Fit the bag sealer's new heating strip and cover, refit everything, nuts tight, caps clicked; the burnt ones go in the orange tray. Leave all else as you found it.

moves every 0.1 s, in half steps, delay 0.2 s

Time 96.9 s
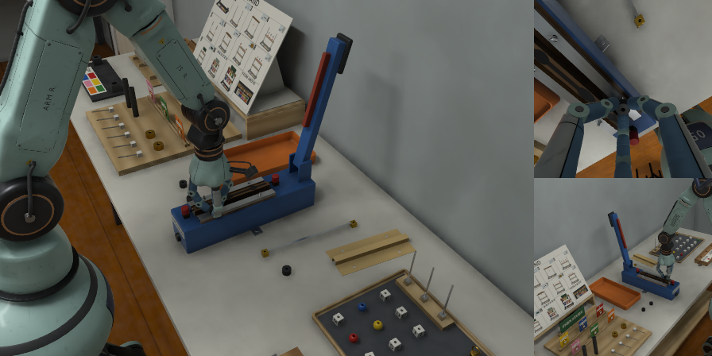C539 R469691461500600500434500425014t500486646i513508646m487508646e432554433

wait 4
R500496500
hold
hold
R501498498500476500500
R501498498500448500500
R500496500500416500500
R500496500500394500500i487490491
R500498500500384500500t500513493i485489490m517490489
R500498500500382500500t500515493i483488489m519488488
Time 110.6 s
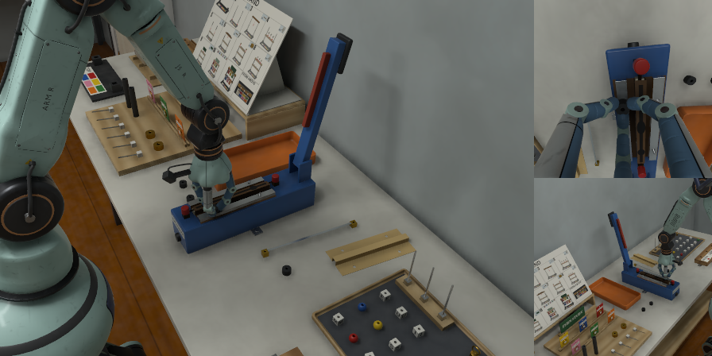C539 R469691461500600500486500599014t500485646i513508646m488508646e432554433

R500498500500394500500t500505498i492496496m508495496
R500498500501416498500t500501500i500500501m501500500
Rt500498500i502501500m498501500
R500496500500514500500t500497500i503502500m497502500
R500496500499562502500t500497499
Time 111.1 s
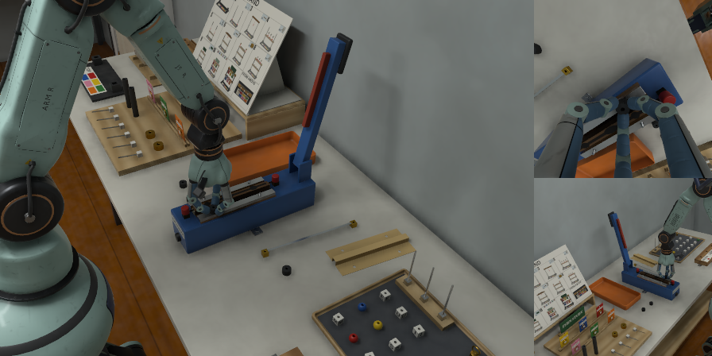C539 R469690461500600501419500559017t500483646i514508647m486508647e431554433

R500498500500596500500
R500500500500612500500t500499500i502501500m498501500
R500500500500618500500t500499501m498501500
R500500500499618502500t500499501
R500500500499618502500
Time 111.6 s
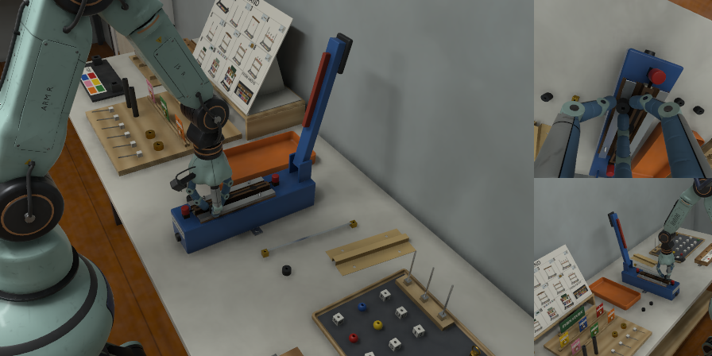C539 R469690461500600500491500600023t500480646i517510646m483510647e431554432

R500500500500620500500i501500500m499500500
R500500500500620500500
R498500499500618500500t500499500
R500500500500618500500
R500500500502618501500
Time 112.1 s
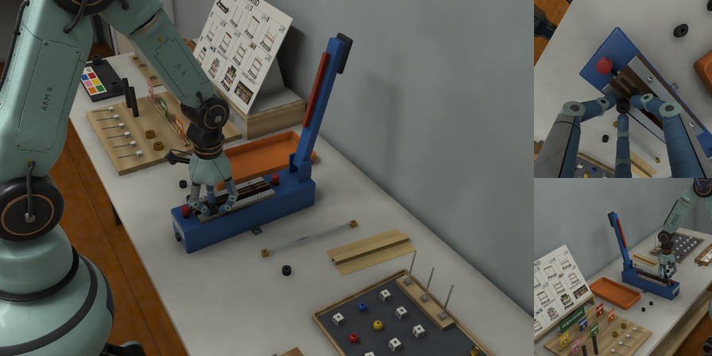C539 R469690461500600500585500553025t500479647i518510646m482510647e431554432

R500500500502618501500
R500500500500616500500
R500500500500618500500
R500500500500618500500
R500500500500620500500
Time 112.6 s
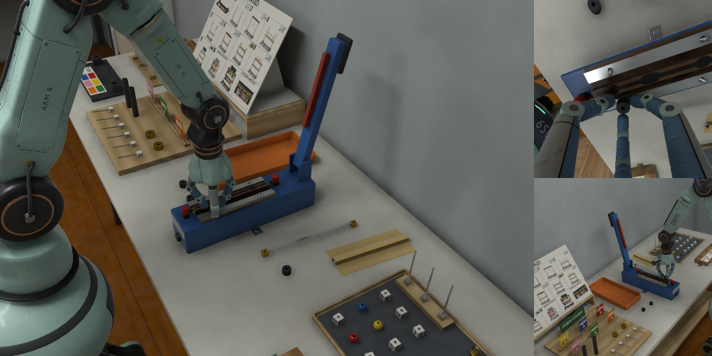C539 R469690461500600500586500449026t500479647i518510646m482510647e431554432

R500500500500618500500
R500500500500618500500
R500500500500618500500
R500500500500618500500
R500502500500606500500t500505500i496498500m504497500
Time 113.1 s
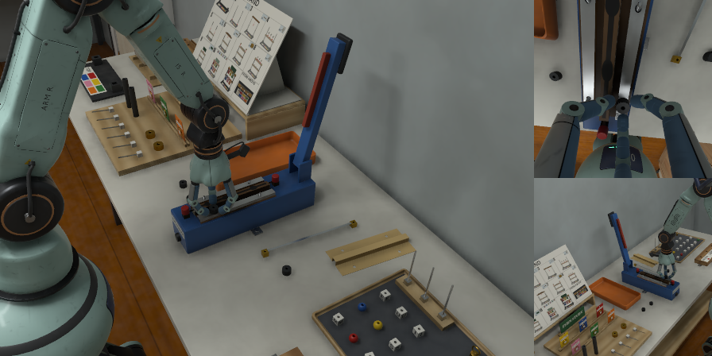C539 R469690461500600500492500400026t500479647i518510646m482510647e431554432

R500504500500582500500
R500504500500552500500t500505500m505497500
Rt500505500i496498500m505498500
R500500500500504500500t500502499i498499499m503499498
Rt500506497i491495496m509495495
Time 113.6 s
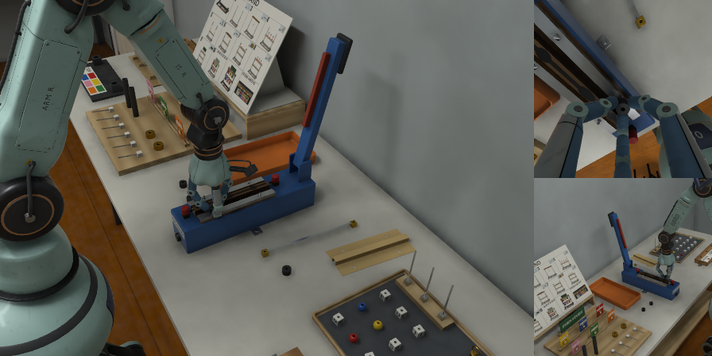C539 R469690461500600500434500425017t500484647i515508647m486508647e431554433

Rt500511494i486492492m514491491
R500500500500488500500t500512494i484491491m515491491
R500500500500466500500i485492491
R498498499500436500500
R498498499500410500500
R500500500500394500500
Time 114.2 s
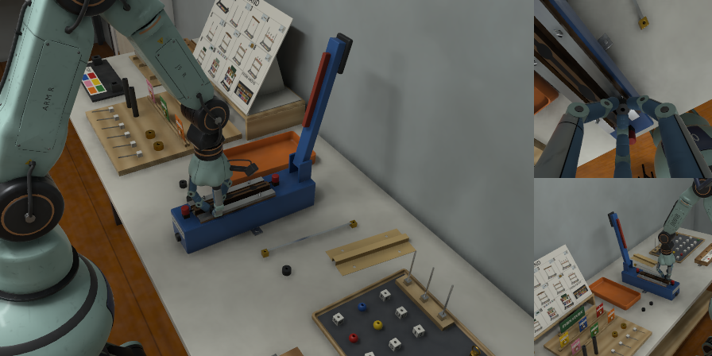C539 R469691461500600500448500414014t500485646i513507646m487507646e431554433

R500498500500388500500
R498498499500386500500
R498500499500386500500
R498498499500388500500
R498498499500388500500
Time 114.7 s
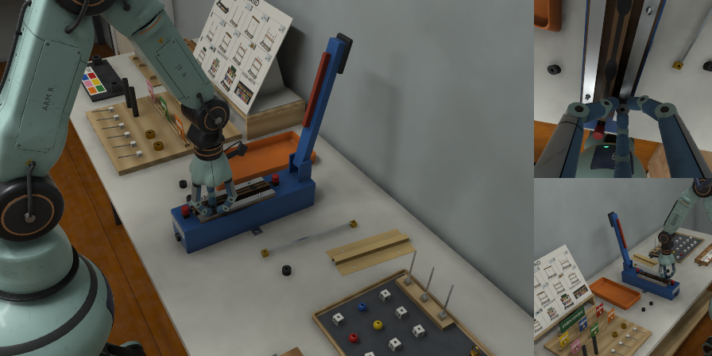C539 R469691461500600500544500410014t500485646i513507646m487507646e432554433

R498500499500388500500
R498498499500388500500
R498498499500386500500
R498500499500388500500
R498498499500388500500
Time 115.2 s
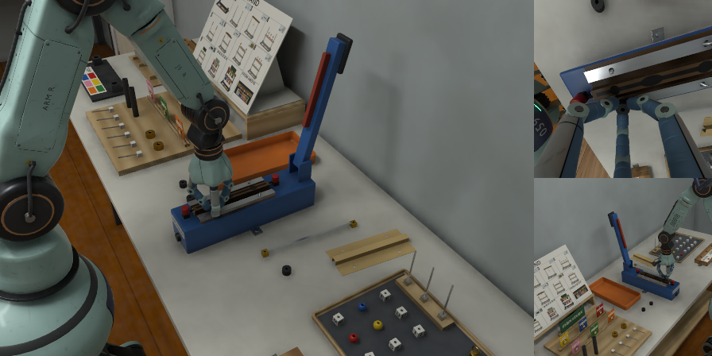C539 R469690461500600500600500494014t500485646i513507646m487507646e431554433

R499498497500388500500
R501500498500388500500
R500498500500386500500
R500498500500386500500
R500500500501386498500
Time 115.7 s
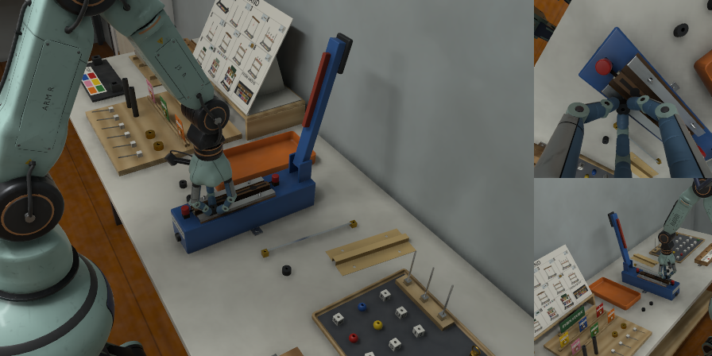C539 R469691461500600500556500583014t500485646i513508646m487507646e432554433

R500498500501386498500
R500498500498388499500
R500500500498388499500
R500498500500386500500
R500498500500388500500
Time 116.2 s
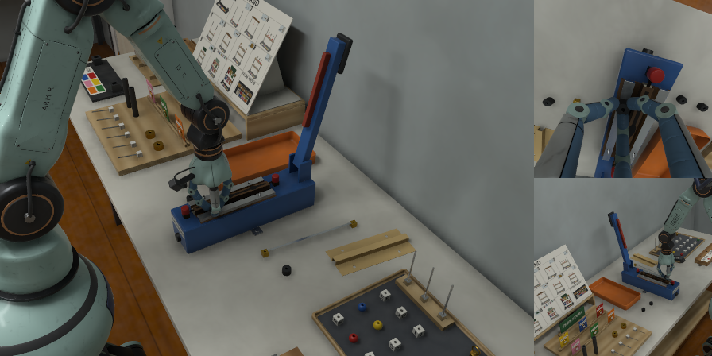C539 R469690461500600500455500589014t500485646i513508646m487507646e431554433

R500500500500388500500
R500498500500388500500
R500498500500388500500
R500496500500398500500
R500496500500422500500
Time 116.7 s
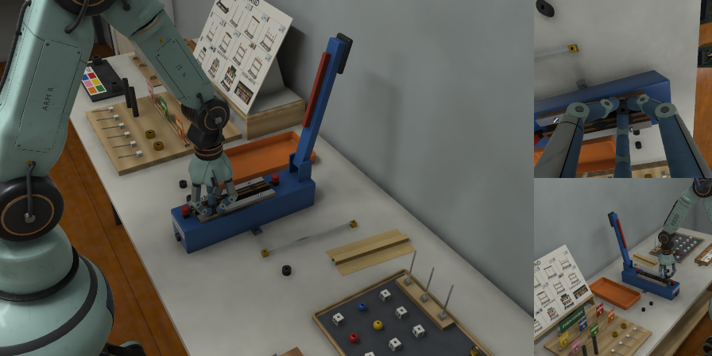C539 R469690461500600500400500506014t500485646i513507646m487507646e431554433

R500496500500450500500
R500498500500478500500
R500500500
hold
hold
